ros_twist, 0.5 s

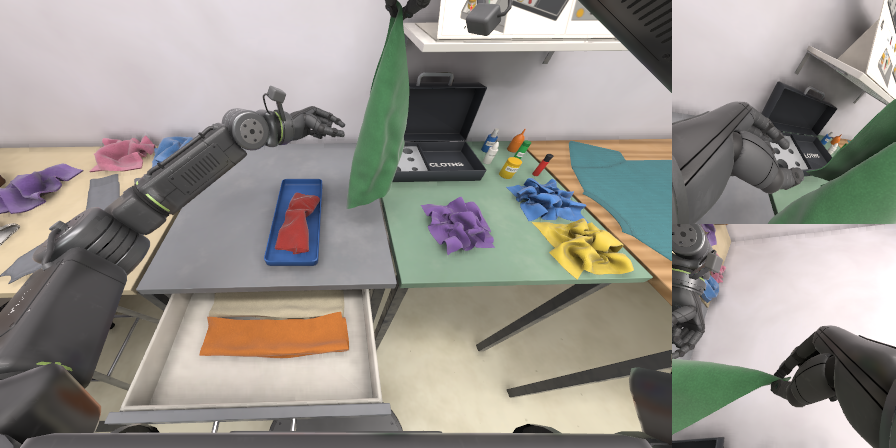R 596 -92 1212, 74 1 -67, 30 89 35, 0, tips 12 34 103, 15 45 104, 5 38 52, -9 36 47, -18 35 43. L 638 -8 1011, -5 -95 -31, -100 5 0, 15, tips 12 -20 105, 13 -58 105, 5 -36 62, -8 -34 56, -18 -33 50. Base. Head 0 49. Camera 132 0 1269, 66 0 -75, 0 -100 0

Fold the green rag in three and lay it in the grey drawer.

right_twist: {linear: {x: 0.000, y: 0.000, z: 0.000}, angular: {x: 0.00, y: 0.00, z: 0.00}}
right_gripper: {position: 0.000}
right_thumb: {thumb_x: 0.000, thumb_y: 0.000, thumb_z: 0.000}
right_index: {index_x: 0.000, index_y: 0.000, index_z: 0.000}
right_middle: {middle_x: 0.000, middle_y: 0.000, middle_z: 0.000}
right_ring: {ring_x: 0.000, ring_y: 0.000, ring_z: 0.000}
right_little: {little_x: 0.000, little_y: 0.000, little_z: 0.000}
left_twist: {linear: {x: 0.007, y: -0.071, z: -0.023}, angular: {x: -0.01, y: 0.01, z: -0.29}}
left_gripper: {position: 0.015}
left_thumb: {thumb_x: 0.000, thumb_y: 0.000, thumb_z: 0.000}
left_index: {index_x: 0.000, index_y: 0.000, index_z: 0.000}
left_middle: {middle_x: 0.000, middle_y: 0.000, middle_z: 0.000}
left_ring: {ring_x: 0.000, ring_y: 0.000, ring_z: 0.000}
left_little: {little_x: 0.000, little_y: 0.000, little_z: 0.000}
cmd_vel: {linear: {x: 0.000, y: 0.000}, angular: {z: 0.000}}
head: {pan: 0.00, tilt: 0.00}
